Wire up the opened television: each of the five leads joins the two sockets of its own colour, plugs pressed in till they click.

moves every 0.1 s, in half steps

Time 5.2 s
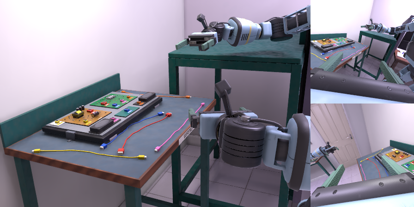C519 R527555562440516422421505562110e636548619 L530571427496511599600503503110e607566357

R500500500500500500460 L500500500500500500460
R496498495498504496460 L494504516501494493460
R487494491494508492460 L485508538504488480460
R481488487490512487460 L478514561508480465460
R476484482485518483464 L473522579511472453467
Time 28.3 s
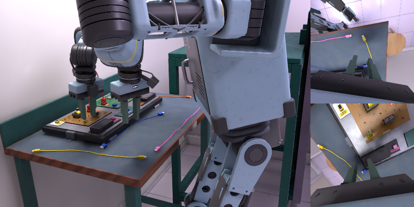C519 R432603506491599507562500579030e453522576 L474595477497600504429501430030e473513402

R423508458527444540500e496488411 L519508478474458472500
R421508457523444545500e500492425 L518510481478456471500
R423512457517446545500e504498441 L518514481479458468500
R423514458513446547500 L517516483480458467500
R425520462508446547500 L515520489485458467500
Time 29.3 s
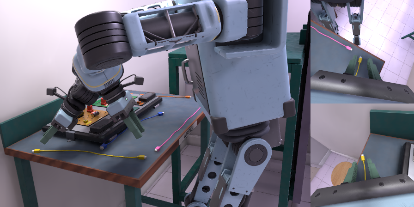C519 R399615489430571493489499599030e455531554 L481604471549587493486500401030e471524407

L502506499500500500500
hold
hold
hold
R500502500
hold
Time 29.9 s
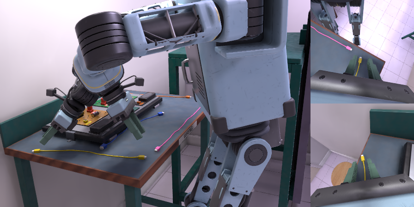C519 R398615489430571492489500599030e455532554 L481605471549587493486500401030e471525407

R493510499
R480526500
R471536500
R472532497
R477522498
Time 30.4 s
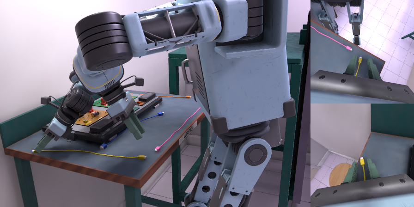C519 R393623488430571492489500599030e457538551 L481605471549587493486500401030e471525407

R486514498
R493508499
Re502510504
hold
hold
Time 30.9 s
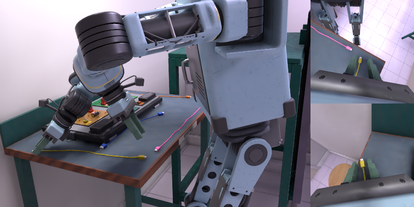C519 R391624488430571492489500599030e458541550 L481605471549587493486500401030e471525407

R500500500498500501470
hold
hold
hold
hold
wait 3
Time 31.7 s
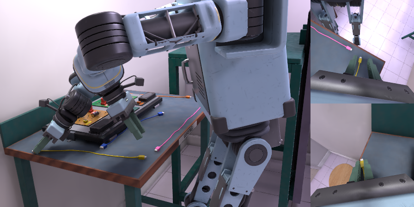C519 R391624488430571492489501599011e458541550 L481605471549587493486500401030e471525407

R501482502501510493500 L490502502
R502466508501520484500 L478504504501498497500
R503464516501530473500 L478516504499498489500
R507472525498540463500 L482530504498500481500
R511476533495546460500 L484534503495500476500
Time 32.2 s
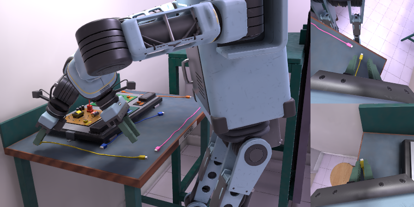C519 R392617492445583506512500599011e457537548 L477608471556582493486500401030e470529411

R513482538492544464500 L484530503495500474500
R516488543491534471500 L487524501496500478500
R515488551493524479500 L490516502497500484500
R516490548 L492512502498500492500
R513494538500504496500
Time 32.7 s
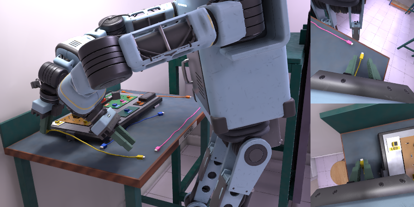C519 R396613504469594513539500592011e455534556 L473614472570571491487500401030e468538419

R507496521 L497502499500500500500
R503498505500500500500
L500502500
hold
hold
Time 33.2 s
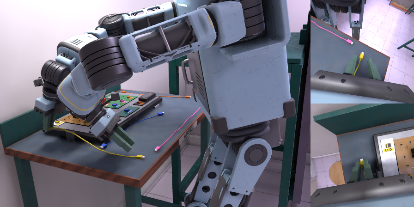C519 R397613506469594513539500592011e454534559 L473614472570570491487500401030e468538419

hold
L509514500500514500500e494502520
L520530500500528500500
L524532500500520500500
L524528495
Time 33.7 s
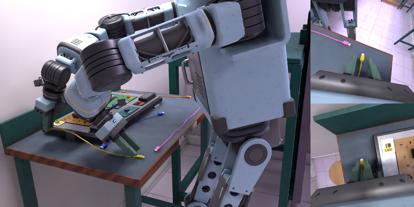C519 R397613507469594513539500592011e454534559 L477620472569570481474500404030e468540423

L519520493
L511512495
hold
hold
L501500502500500500470
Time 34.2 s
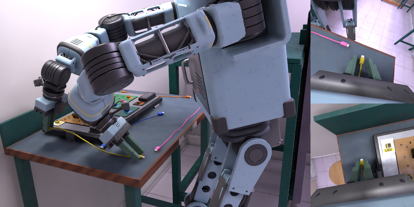C519 R397613506469594513539500592011e454534559 L479622471568570481474500403030e468542423

hold
L500500500
hold
hold
hold
R506474495498504496500e497480499 L497474497500502504500
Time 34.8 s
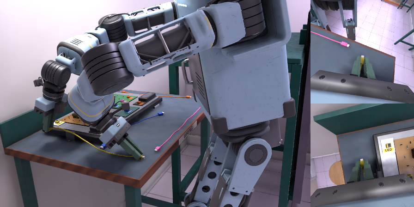C519 R397612506470594513539500592011e454534559 L480622471568571481474500404011e468542423

R515452491495512489500e495468503 L491448495502508510500
R534450482486524474500e496478502 L485424492509518524500
R554472473475536461500e499502503 L477418484515528537500
R566490463468544455500e502516510 L449438475522534547500
R576510454464546455500e505534520 L429472465527538549500
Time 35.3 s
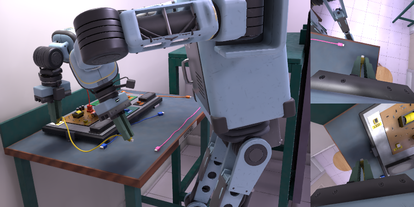C519 R410604499503600497566500575011e454530560 L471604466536591480452500413011e468523412

R577498447458548458500e504536542 L413488454533540548500
R572468442455546464500e505526559 L404486450535538548500
R574460441450546468500e510532575 L403484443539538546500
R572462442447546472500e516542578 L407482442541538541500
R571472443450542477500 L414484443537534533500
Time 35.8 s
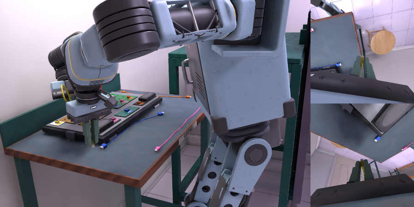C519 R431596484521583449592500539011e456540577 L445600451492599510423501436011e484517386

R565480446458536484500 L423488448531528525500
R554488455472524491500 L439494458521518517500
R541492465485510496500 L458496471510508508500
R522498481495502498500 L478498486
hold
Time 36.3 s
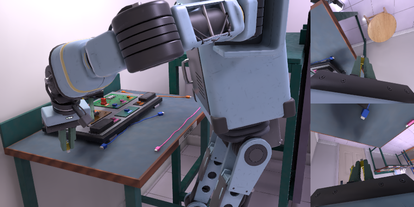C519 R442594475517571432597500524011e460548584 L433599442484595525416500445011e493520378

hold
hold
hold
hold
B500500497
B499501489
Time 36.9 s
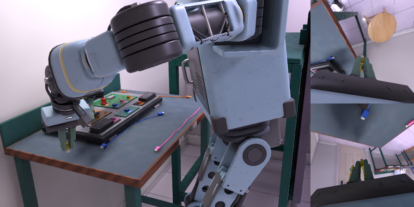C519 R442594475517571432597500524011e460548584 L433599443484595525416500446011e493520378

B499502477
B499503465
B498504454
B497504445
B497505437
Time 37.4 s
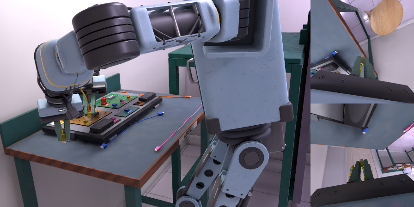C519 R439594491505571430600500508011e473548594 L425599461488596527408500460011e476520385

B497506431
B497506427
B497506425
B497506424
B497506426
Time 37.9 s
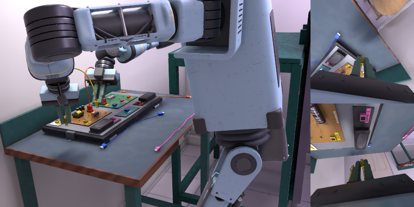C519 R441594518485571431598500479011e502548607 L419599493497596529401500488011e447520406

B497505432
B497505437
B497505444
B498504453
B499503463
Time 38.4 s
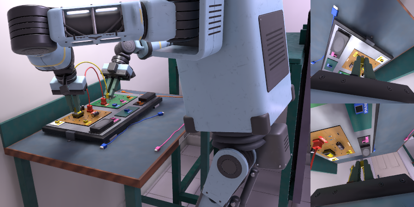C519 R448594538471571436591500458011e529548612 L421599518503596529400500510011e428520429

B499502475
B499501487
hold
hold
hold
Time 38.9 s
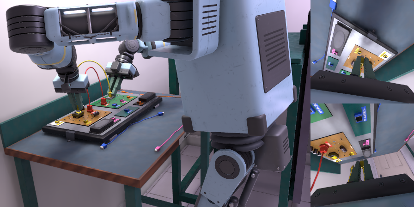C519 R449594541469571437589500455011e534548612 L422599522504595529401500513011e425520434

hold
hold
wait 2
R493500481 L493500503512508497500
R485500458 L484500508524518495500
R474500439 L477500506536524492500
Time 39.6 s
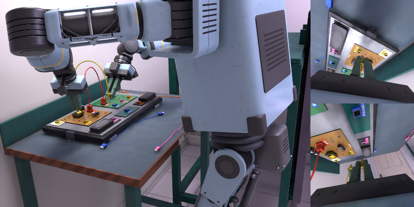C519 R448594536469571437589500455011e531549609 L420599523508593537402500520011e425522431

R464500433 L475498507543528489500e515552456
R448502449 L469498510544530486500e518572467
R432506472 L462500513542530485500e516582492
R427516499499500503500 L443502520528520489500e507564525
R428530520 L423508529513510494500e495538560
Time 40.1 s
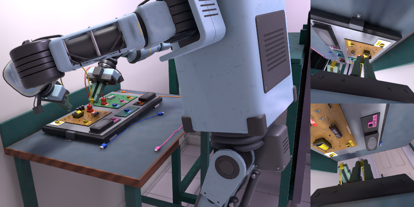C519 R433596525469571437590500456011e518549595 L409599526530571563410500543011e429539427

R447538524 L427514527
R476546515500502500500 L448528515
R492538506 L471528505499498503500
R498522501 L490522498
R500510500 L498512496
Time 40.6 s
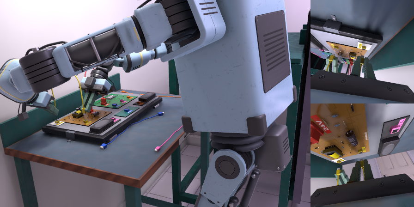C519 R425605529468571437589500455011e515554587 L397604529531570564410500544011e428544438

hold
hold
hold
R500500500
hold
hold
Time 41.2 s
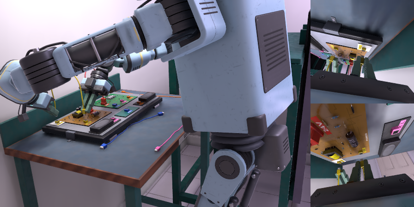C519 R425606529468571437589500455011e515554586 L397605529531570564410500544011e428544438

hold
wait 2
R500510500 L501508502
R502518499498500501500 L501516502502500499500
R502518499 L500518500
R500514500 L500514500
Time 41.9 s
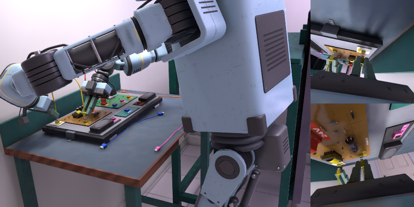C519 R425609529468570436589500455011e516556586 L397608529532570564410500544011e428546439

R500512500 L501514502
R500514500 L500514500
R498514501502500499500 L500512500498500501500
R501514502 L499514498
R501522502505500497500 L499524498495500503500
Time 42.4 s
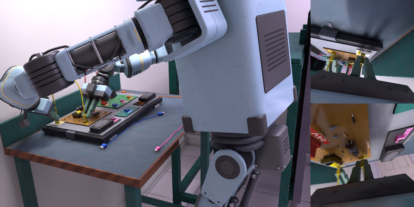C519 R425612529468570437589500455011e516557584 L397610529531570564410499544011e429547440

R502530504506500495500 L499530498492500502500
R502524504 L499524498
R502524504 L498524496495500503500
hold
hold
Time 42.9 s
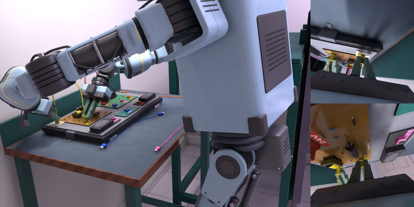C519 R425612529468570437589500455011e515557583 L397611529531570564410500544011e429548442

R501512502504498498500e496494502 L499512498496500502500
R501502502502498499516 L500502500500500500516
R501500502 L500500500
R500500500502500499500
hold
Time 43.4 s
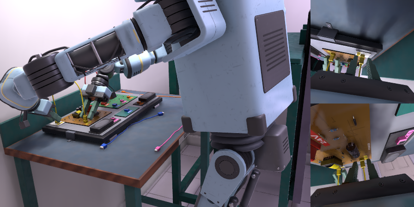C519 R425612529468571437589500455027e515556584 L397611530531570564410500544027e429548441

hold
hold
hold
hold
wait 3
R500504500 L502504499
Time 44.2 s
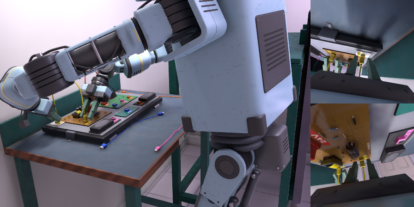C519 R425612529468571437589500455027e515556584 L397611529531570564410500544027e429548441

hold
hold
hold
R509478509 L493486479
R517452517500500500507 L491470458500500500507
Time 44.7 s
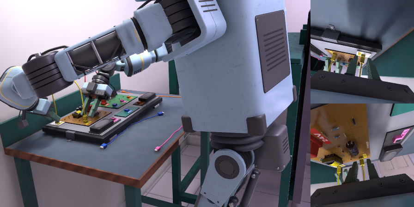C519 R426609530468571437589500455027e516556586 L396609526531571564410500544027e429547439

R534440502 L520462442e501468427
R556446483503502497500 L558468436e508462404
R584480490518508487500 L590482443491504504500
R604516505536514477500 L608496457478508510500
R606534515546518470500 L603502470463512519500
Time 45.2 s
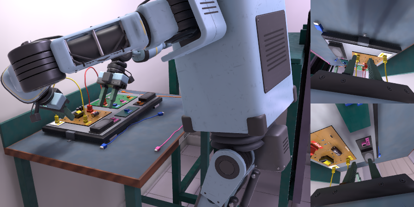C519 R447603530473584454586500448034e522546601 L417604512529579554412500547034e432537417

R600536522552522465500e479442503 L588504477447516529500
R597534532556524459500e466446485 L583502479440518537500
R590530547556524454500e462460471 L580500478439518539500
R557510566554526451500e456464457 L581490476439518544500
R517480585553526449500 L579474475440520547500
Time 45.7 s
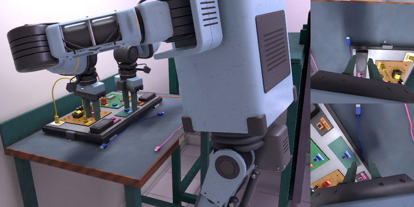C519 R467609544506600506571500430034e515534598 L440602505499600498421500561034e426530430

R517470585551526443500 L578472477441520549500
R543476568546524441500 L580476483444518550500
R569496543541522446500 L582482486447518551500e522512686
R585520522536520450500e481520454 L582490486452518549500e547520683
R578538512524516462500e488522466 L563508484465514538500e551516644
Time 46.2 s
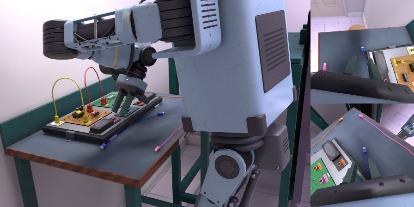C519 R483608557555575536555500416034e506533584 L462598501453578458433500574034e429531475

R553544511513508481500 L534532478480508523500e539502590
R531540510505502491500 L509538481489502510500e522494547
R516526506501502497500 L498526490e509492520
R505512502 L496512495e503492505
hold
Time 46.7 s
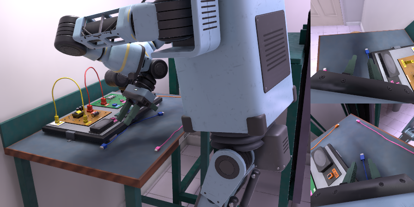C519 R489616559560571537552500415034e507537583 L463604497446571454434500576034e434530488

R500502500 L502502499
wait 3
R500498500
L500498500
R498498501
hold
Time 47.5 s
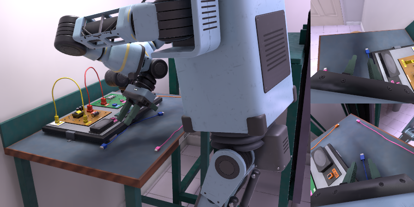C519 R489615559560571537552500415034e507537583 L463604498447571454434500576034e434530488

hold
R503502501
R514516507
R526530512
R526534514
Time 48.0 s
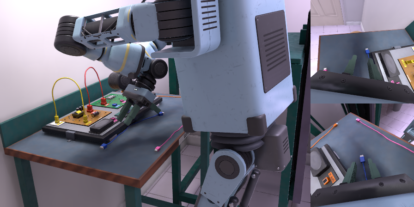C519 R493620561560571537552500415034e508539585 L463604498447571454434500576034e434530488

R522528514
R516520510
R509510505
R504504500
hold
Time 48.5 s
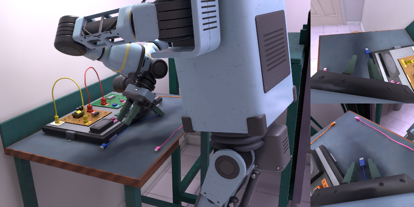C519 R496623563560571537552500415034e510542587 L463604498447571454434500576034e434530488

hold
R500500500500498500466
hold
hold
hold
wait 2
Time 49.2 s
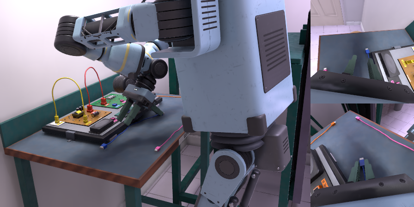C519 R496623563560571538553500415014e510542587 L463604498447571454434500576034e434530488

R512472501496500506500
R525450502492500515500e521446559
R543458502483498525500
R560480501479496532500
R568488499477496535500
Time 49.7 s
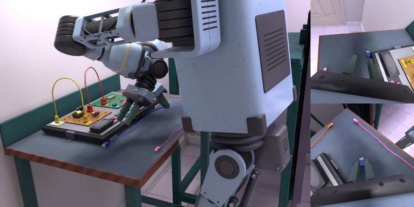C519 R505615564545584530555501416014e518531603 L463604497447571454434500576034e434530488

R581488493479498530500
R602488486483498521500
R613490476490498511500 L505506506e506498513
R603492465 L514516520500498500500e520494533
R582498464500500500500 L522526534500496500500e530502546
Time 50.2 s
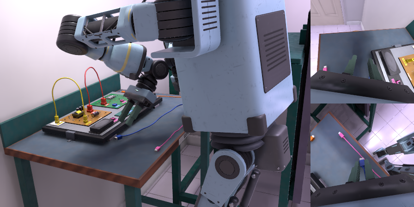C519 R531612559528594519556500417014e534530617 L465606500447571453434500575034e436530491

R557500471 L528532542500494500500
R537500481 L530534541
R515500491 L524528537502498499500
L516520526
L510512513
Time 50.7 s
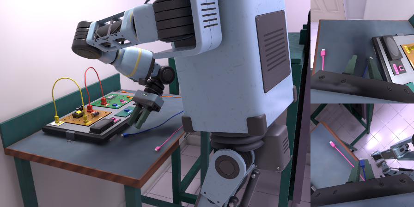C519 R540612555529594519556500417014e533533616 L471614510449571452431500573034e444536500

L504506505
L501502502
hold
hold
L486508522499530503500
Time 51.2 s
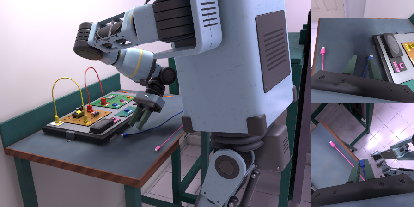C519 R540613555529594519556500417014e533533616 L471615511447571453434500575034e444536501

L475518540499554503500
L478520528501540502500
L482518504500514500500
L483518492
L483516492500500500500
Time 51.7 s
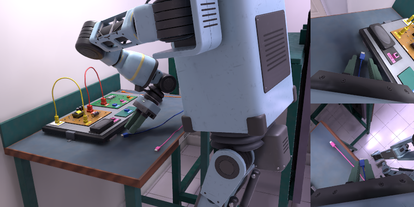C519 R540613555529594519556500417014e533533616 L466620515437570467453500588034e446536503

L486514493
L489514494
L491510495
L494506496500500500466
hold
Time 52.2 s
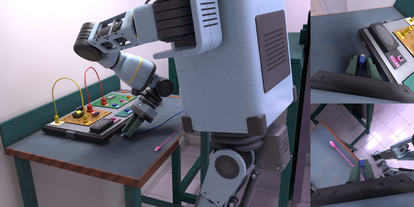C519 R540612555529594519556500417014e533533616 L463623513437570467453500588021e445537501

hold
hold
hold
hold
R506474495 L505478496
R512446488e488466499 L510454493502498499500e491466500
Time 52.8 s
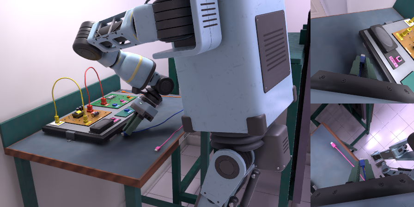C519 R541608554528594519556500417014e533532616 L464619513437571467453500588015e445536501

R501424488 L513432490505496491500
R481422491 L516418488510490480500
R443468505 L515416489519484465500
R408522521497498503500 L512428492527478454500
R393548530487492515500 L501456506532476450500
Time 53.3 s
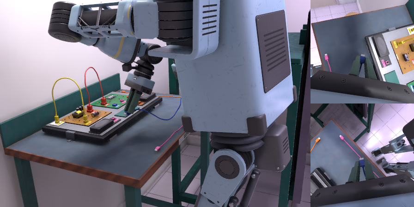C519 R526601555526595517557499418014e531523616 L468599511465590476441499581015e432520485

R389548532480484527500 L491486519535476451500
R385532531473480537500e545502530 L486516535536476455500
R381506529470478540500e553494533 L482534548539476456500
R380478527466478540500e557490533 L485526562542476456500
R384456525465478538500e557488529 L489504571545476459500
